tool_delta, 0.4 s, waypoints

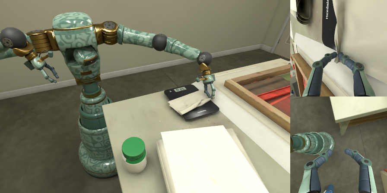R -350 310 533, 41 91 7, 18 0 -98, 22, tips 0 -17 97, 0 16 96. L 284 447 579, 12 76 -64, -33 64 69, 0, tips 0 4 97, 0 -7 98. Camera 1332, -1 60 80, 100 2 0

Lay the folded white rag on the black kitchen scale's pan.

R501501501499500500501t500500500i500500500 L500500501500500500499t500492496i500513494
